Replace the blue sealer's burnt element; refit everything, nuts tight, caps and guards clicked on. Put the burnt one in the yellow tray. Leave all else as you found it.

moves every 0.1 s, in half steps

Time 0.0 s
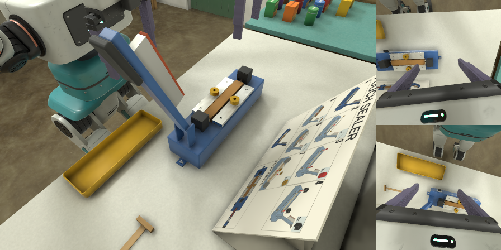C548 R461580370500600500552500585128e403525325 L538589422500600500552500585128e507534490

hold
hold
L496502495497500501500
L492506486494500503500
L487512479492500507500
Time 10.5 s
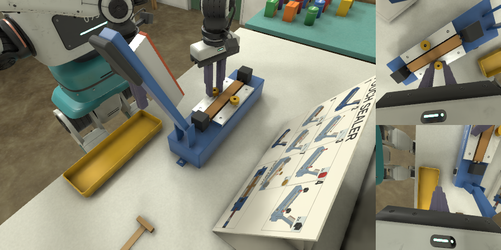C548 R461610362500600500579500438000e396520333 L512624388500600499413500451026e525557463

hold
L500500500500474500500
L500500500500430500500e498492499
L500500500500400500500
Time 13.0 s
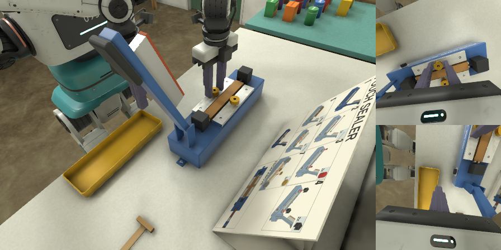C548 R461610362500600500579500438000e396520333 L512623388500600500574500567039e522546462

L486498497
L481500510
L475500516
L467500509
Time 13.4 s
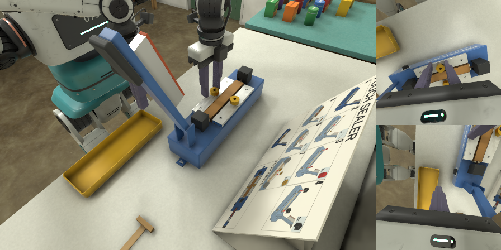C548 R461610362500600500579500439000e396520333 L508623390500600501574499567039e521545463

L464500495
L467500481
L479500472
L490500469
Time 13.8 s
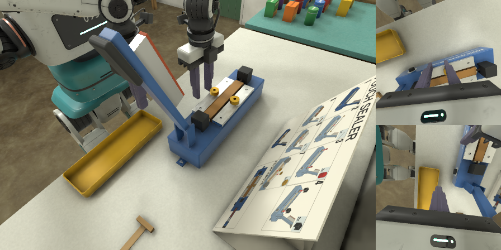C548 R461610362500600500579500438000e396520333 L502623388500600501574500567039e521544459

L500500468
L516500468
L527502472e495500484
L530502476
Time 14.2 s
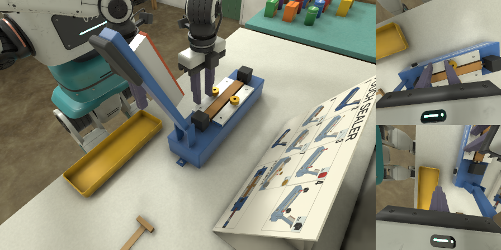C548 R461610362500600500579500438000e396520333 L503623381499600501574500567038e519545454

L529502482
L534502492
L536502505
L535502520
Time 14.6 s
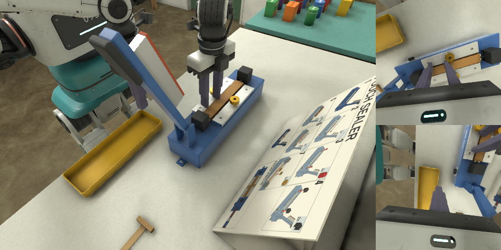C548 R461610362500600500579500438000e396520333 L509623378499600500575501567038e520546453

L524502530
L513502535
L497504537
L481502538
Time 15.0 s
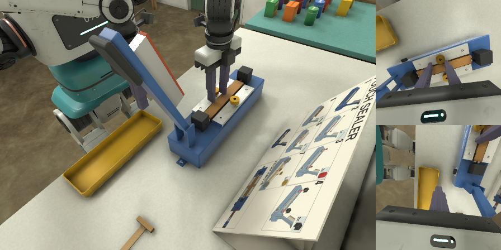C548 R462610362500600500579500439000e396520333 L513623384500600500575500566039e521546459

L474500529
L476500523e499490518
L471500518
L467500509
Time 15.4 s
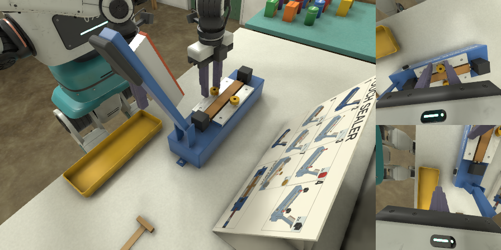C548 R461610362500600500579500439000e396520333 L508623390500600500574500567039e521545463

L465500496
L469500482
L478500474
L489500471
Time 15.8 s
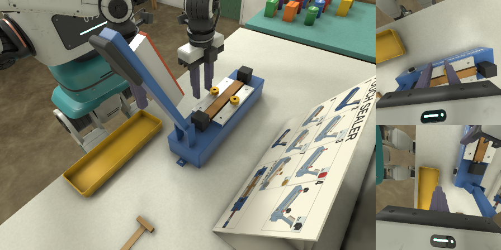C548 R461610362500600500579500438000e396520333 L502623388500600501574499567039e520544459

L501500466
L517500466
L527500472
L529502477
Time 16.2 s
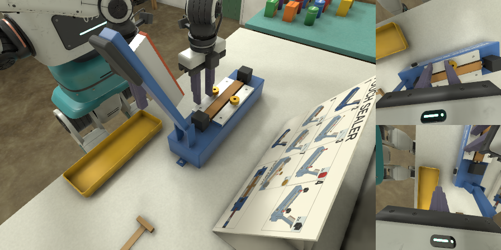C548 R461610362500600500579500438000e396520333 L503623381499600501574500567038e519545454

L530502483
L534502492
L537502503e502500508
L536502518e504496518
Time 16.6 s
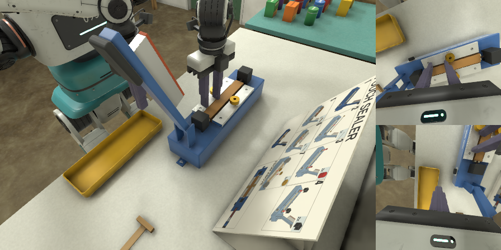C548 R461610362500600500579500438000e396520333 L508623378499600500575501567038e520546452

L524502530
L512502536
L496504539
L482504536
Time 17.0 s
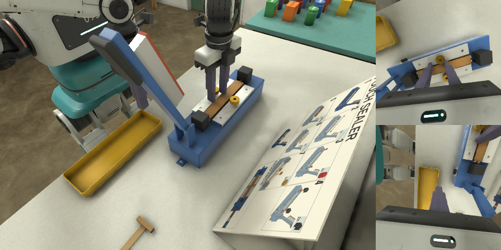C548 R462610362500600500579500439000e396520333 L513623384500600500575500566039e521546459

L482502524
L497500517
L506500510
hold
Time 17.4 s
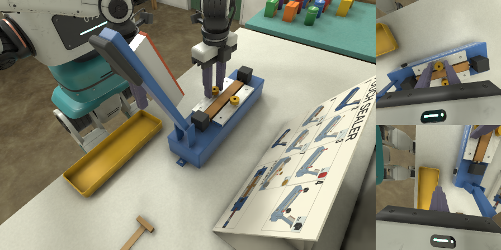C548 R461610362500600500579500438000e396520333 L511623388500600500575500567039e522546462

hold
hold
L500500500500544500500
L500500500500590500500e503508502
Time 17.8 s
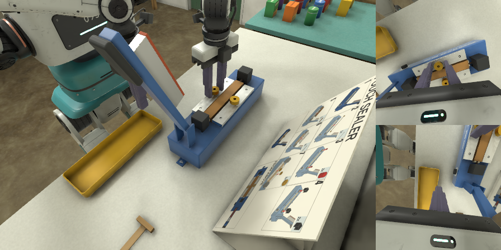C548 R461610362500600500579500438000e396520333 L511623388500600500583500556039e522547462

L502500501500604500500
L500500500500604500500
L500500500500604500500e503512502
L502500501500606500500
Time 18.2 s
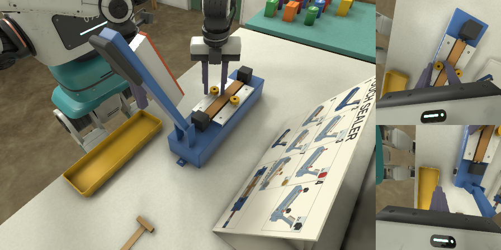C548 R461610362500600500579500438000e396520333 L512623388500600500598500480039e523550462

L500500500500606500500
L500500500500604500500e503508502
L500500500500604500500
L500500500498606499500
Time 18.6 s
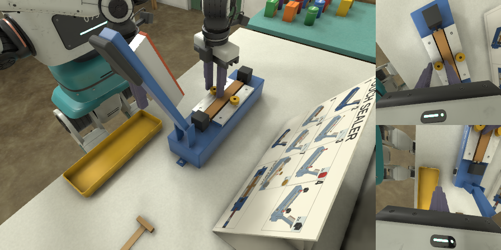C548 R461610362500600500579500438000e396520333 L512623388500600501561500421039e524552462

L500502500500606500500e502508504
L500500500500604500500
L500498500500604500500
L500500500500604500500e503512499
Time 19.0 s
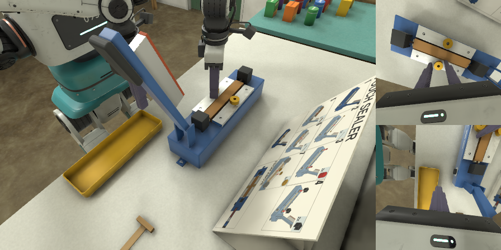C548 R461610362500600500579500438000e396520333 L512623388500600500476500403039e524555462

L500502500500606500500
L500500500500606500500e502506501
L500500500500604500500
L500500500500596500500
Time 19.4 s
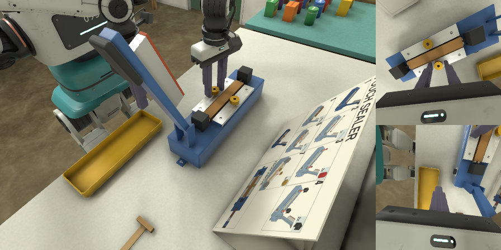C548 R461610362500600500579500438000e396520333 L512623388500600500413500450039e525557462

L500500500500560500500
L500500500500522500500
hold
L500500500500498500461
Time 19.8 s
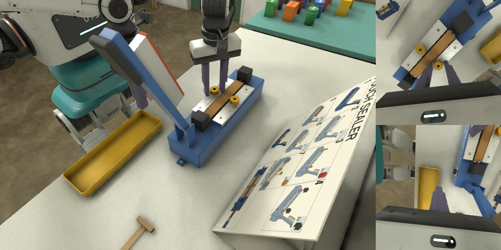C548 R461610362500600500579500438000e396520333 L512623388500600500403500476039e525558462

hold
hold
hold
hold
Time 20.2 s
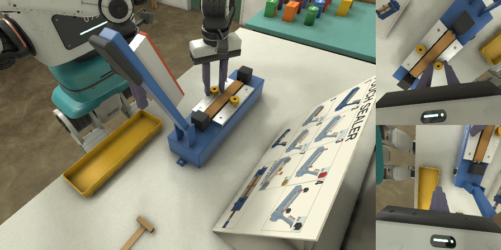C548 R461610362500600500579500438000e396520333 L512623388500600500403500475027e525558462

hold
L500500500500494500500
L500500500500454500500e498488503
L500500500500412500500
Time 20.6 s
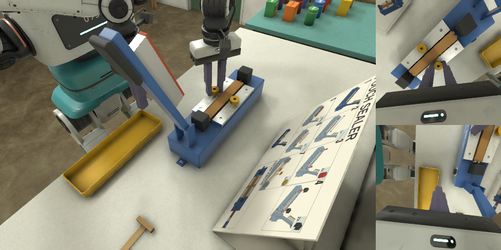C548 R461610362500600500579500438000e396520333 L512623388500600500408500461026e525557462

L500500500500394500500
L500500500500392500500e497488501
L500500500500390500500
L500500500500390500500
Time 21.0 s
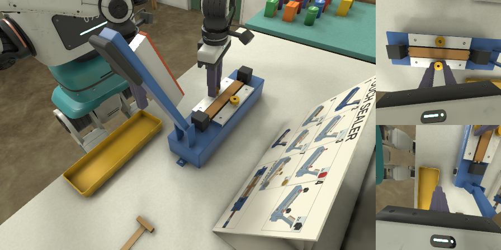C548 R461610362500600500579500438000e396520333 L511623388500600500456500410026e524555462

L502498501500390500500e497488501
L502498501500390500500
L502498501500390500500e496484502
L501498503500390500500
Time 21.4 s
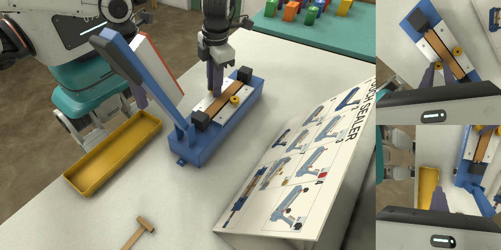C548 R461610362500600500579500438000e396520333 L511623388500600500547500412026e524552462

L501498503501390498500
L501498503501392498500e496486500
L501498503500392500500
L501498503500390500500e495482502
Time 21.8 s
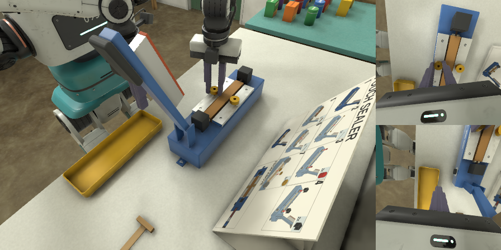C548 R461610362500600500579500438000e396520333 L512623388500600500597500476026e523550462

L499498502500390500500
L499498502502390501500
L499498502502390501500e494482499
L499498502500390500500
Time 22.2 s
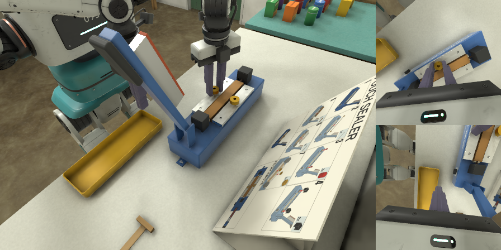C548 R461610362500600500579500438000e396520333 L512623388500600500582500557026e522546462

L499498502500392500500
L499500502502392501500e492482498
L499500502502390501500
L499498502500390500500e491480500
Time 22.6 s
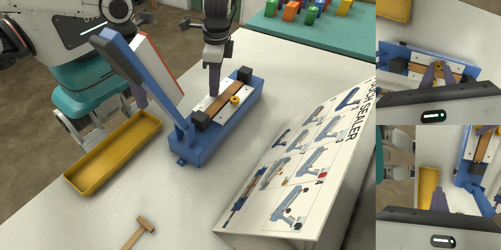C548 R461610362500600500579500438000e396520333 L512623388500600500513500599026e520542462

L499498502500390500500
L498498499500392500500e490480497
L500500500500392500500
L500500500500398500500e488478498
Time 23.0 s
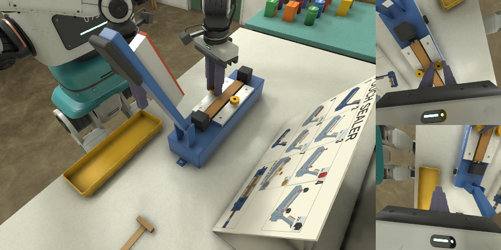C548 R461610362500600500579500438000e396520334 L512623388500600500435500576026e518538461

L500498500500436500500
hold
hold
hold
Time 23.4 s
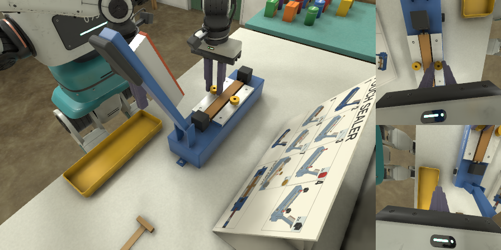C548 R461610362500600500579500438000e396520334 L512622388500600500417500555026e517536461

L500486500500500500500
L499474502500502500500
L500476509500516500500
L500484521500536500500
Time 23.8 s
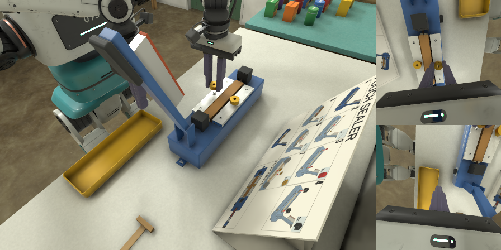C548 R461610362500600500579500438000e396520334 L511618389500600500420500560026e517535463

L501494535500558500500
L498504547500576500500e513514546
L497512551500586500500e513518551
L498514552502588501500e511522550
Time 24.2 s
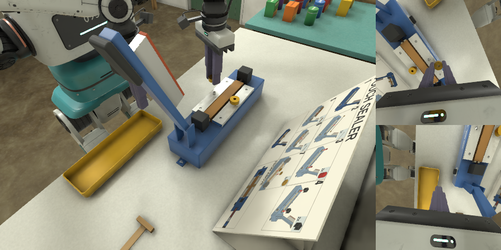C548 R461610362500600500579500438000e396520333 L511619399500600499462501593026e519538473

L500518553502588501500e510526547
L498518552502588501500e508524551
L497518554500588500500
L497520554500588500500
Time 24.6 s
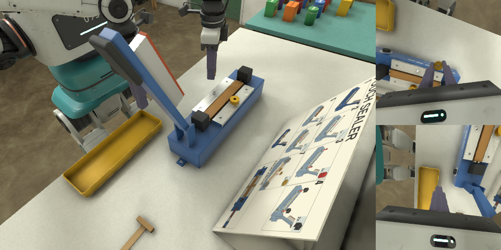C548 R461610362500600500579500438000e396520333 L511623410500600499528501596026e521544484

L498520552502588501500
L498522552503588499500e498526547
L498524552501590498500e495524550
L500522553500590500500e491528552
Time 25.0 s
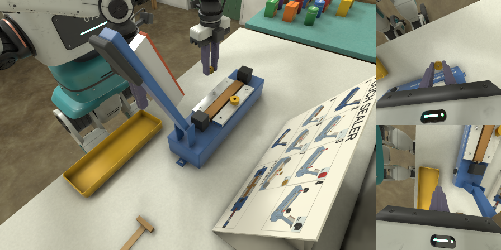C548 R461610362500600500579500438000e396520333 L510628422500600500583500556026e521551496

L499524555502588501500e490534554
L498526552500588500500e487534552
L498528552500588500500e483532550
L498530552501588498500e480534551
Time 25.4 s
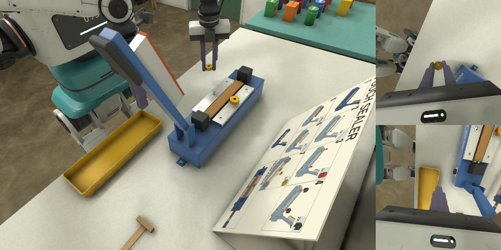C548 R461610362500600500579500438000e396520333 L510633434500600500600500492026e518559508

L499532550501584498500e478534547
L499534543502574501500
L499532530502550501500
L501528514500526500500
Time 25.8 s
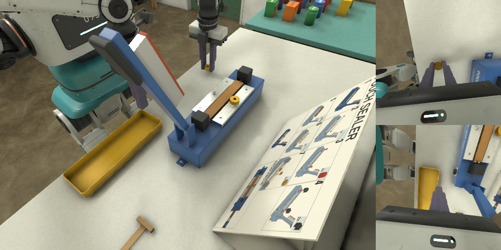C548 R461610362500600500579500438000e396520333 L510641443500600501582500443026e513566517

L500524504500510500500
L499518502
L500510500
hold
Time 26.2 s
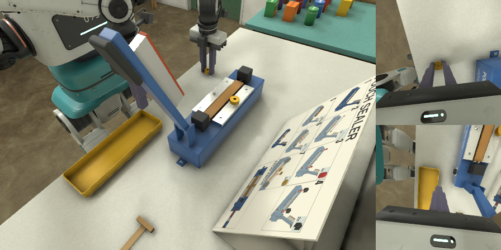C548 R461610362500600500579500438000e396520333 L510645444500600501579501439026e513567518

hold
L500500500500500500518
hold
hold
hold
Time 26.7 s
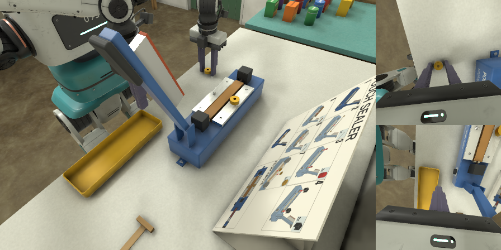C548 R461610362500600500579500438000e396520334 L510645444500600501579500439044e513567518

hold
hold
L500492500
L500478500
L500462496498504499500
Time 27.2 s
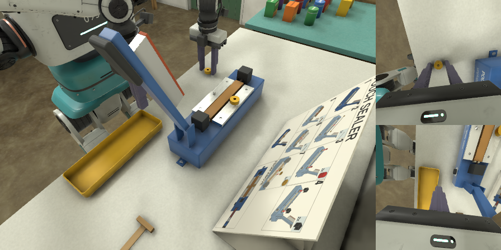C548 R461610362500600500579500438000e396520334 L510643444500600501579500439044e513567518

L500448491500508500500
L507442472500524500500
L514442443500546500500
L518448423500564500500e532440419
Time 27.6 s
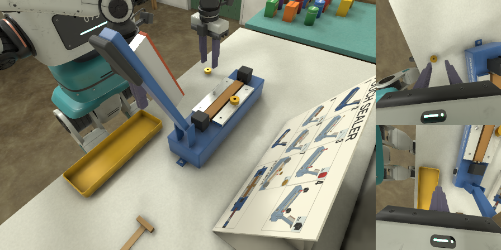C548 R461610362500600500579500438000e396520334 L511630437500600500566500425044e516561512

L522458412500576500500
L523464407500580500500
L522472404500582500500
L523474403498582499500
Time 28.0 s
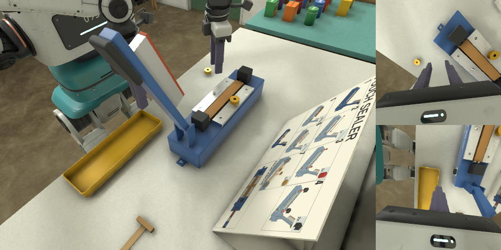C548 R461610362500600500579500438000e396520334 L516622417500600501512501401044e522551491

L525478404498582499500e509482411
L525480404498584499500e503486410
L525482404498584499500e498494409
L524484405498582499500e495500412
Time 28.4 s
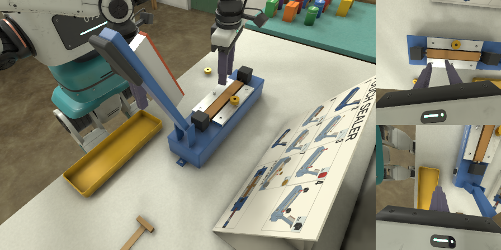C548 R461610362500600500579500438000e396520334 L521617395500600501450501413044e523548470

L523486410498578499500e491504414
L520490424498566499500e489506430
L515494449498544499500
L510498474498524499500
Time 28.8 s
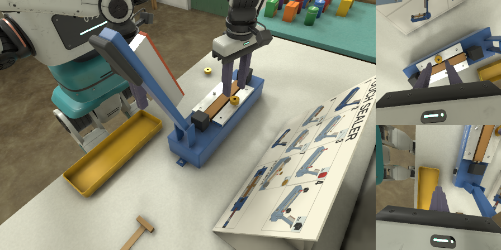C548 R461610362500600500579500438000e396520334 L525615379500600500415500447044e521549453

L503500490498510499500
hold
L502500501
hold
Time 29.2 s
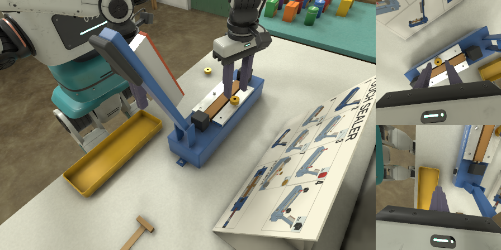C548 R461610362500600500579500438000e396520333 L525615377500600500413500451044e521549452

L502504501
L502514501
L502526501
L502534501
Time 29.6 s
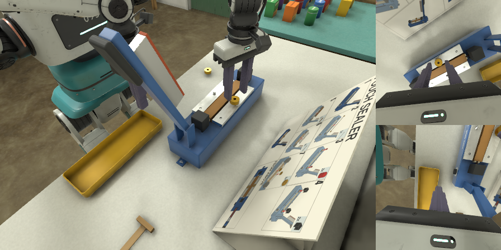C548 R461610362500600500579500438000e396520333 L526617377500600500413500451044e521551453

L500532500
L500524500
L500514500
hold
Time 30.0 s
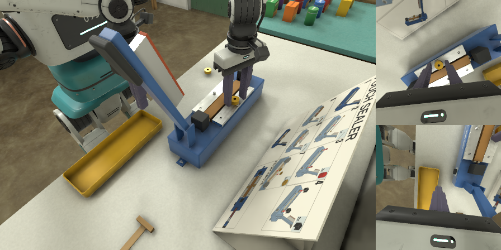C548 R461610362500600500579500438000e396520333 L526623377500600500413500450044e522553453

hold
L500500500500500500460
L500500500500500500460
L500500500500500500460
L500500500500500500463
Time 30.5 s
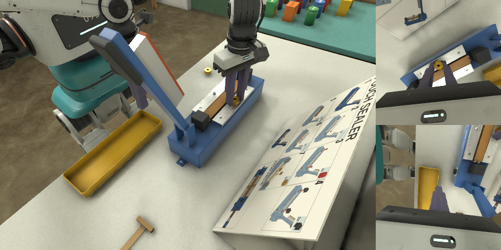C548 R461610362500600500579500438000e396520333 L526623377500600500413500451026e522554453

L502500501
hold
L502500501500492500500
L502500501500452500500e497490498
